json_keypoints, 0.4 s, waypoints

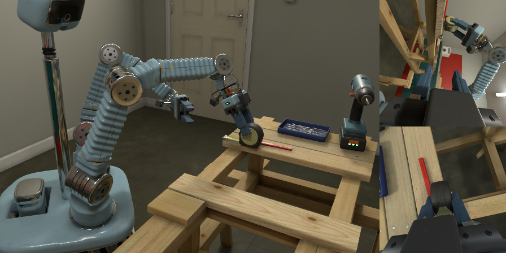R 578 -267 857, 35 -41 -84, -75 -66 1, 38. L 453 2 820, 9 -100 1, 0 1 100, 44. Camera 104 -1249 1303, 25 89 -38, 96 -26 2
{"right": {"points": [536.2, -217.4, 957.9, 600.2, -247.9, 856.9, 556.6, -286.0, 857.3]}, "left": {"points": [441.9, 121.2, 818.7, 452.9, 2.0, 851.4, 453.0, 1.5, 787.7]}}

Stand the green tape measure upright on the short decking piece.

{"right": {"points": [535.2, -218.0, 977.9, 593.6, -253.1, 877.1, 563.5, -280.0, 877.1]}, "left": {"points": [442.1, 121.0, 820.4, 452.3, 1.5, 852.1, 452.2, 1.5, 788.4]}}
